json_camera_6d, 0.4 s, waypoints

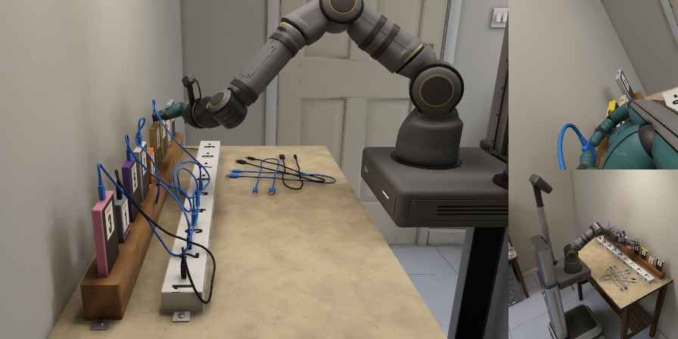R -233 -120 1090, -97 23 11, 5 -26 96, 2, tips 15 29 91, 15 49 92, 6 38 52. Base. Camera 1243, 1 -95 -33
{"arm": {"position": [-0.233, -0.120, 1.090], "rotation": [-0.248, -0.938, -0.242, 0.051, -0.263, 0.964], "gripper": 0.002, "thumb": [0.015, 0.029, 0.091], "index": [0.015, 0.049, 0.092], "middle": [0.006, 0.038, 0.052]}, "base": [0.000, 0.000, 0.000]}

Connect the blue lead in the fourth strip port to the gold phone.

{"arm": {"position": [-0.234, -0.116, 1.090], "rotation": [-0.248, -0.936, -0.251, 0.051, -0.271, 0.961], "gripper": 0.000, "thumb": [0.019, 0.051, 0.077], "index": [0.020, 0.029, 0.077], "middle": [0.006, 0.037, 0.053]}, "base": [0.000, 0.000, 0.000]}
